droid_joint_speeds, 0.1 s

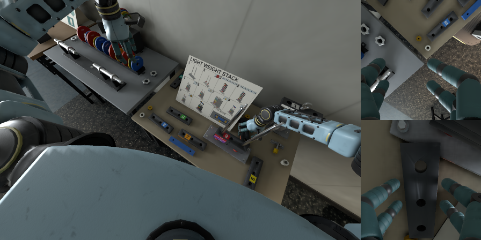R joints 76 38 -120 73 93 -52 -62, 483 -260 36, -5 1 -100, -15 99 2, 57, tips 19 -37 131, 19 37 131, -19 37 131, -19 -37 131. L joints 99 72 -82 104 -84 105 -118, 444 356 402, 0 1 -100, -87 -49 -1, 58, tips 19 17 131, 19 -57 131, -19 -57 131, -19 17 131. Torso joints 773. Base. Camera 113 22 713, 42 15 -90, 34 -94 0

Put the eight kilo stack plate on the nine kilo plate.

[-0.03, -0.01, 0.01, -0.02, -0.01, 0.01, -0.01, 0.48, 0.000, 0.000, 0.000, 0.000, 0.000, 0.000, 0.000, 0.000, 0.000, 0.000, 0.000, 0.000, 0.00, 0.00, 0.00, 0.00, 0.00, 0.00, 0.00, 0.48, 0.000, 0.000, 0.000, 0.000, 0.000, 0.000, 0.000, 0.000, 0.000, 0.000, 0.000, 0.000, 0.000, 0.000, 0.000, 0.00]
